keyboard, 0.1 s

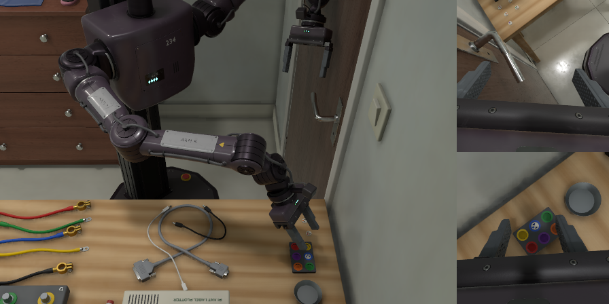R 198 915 638, 50 81 -31, -53 0 -85, 59. L 217 719 1063, -16 81 -56, -78 25 58, 110. Camera 1008, 0 70 71, 100 0 0

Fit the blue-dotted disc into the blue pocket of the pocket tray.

esc
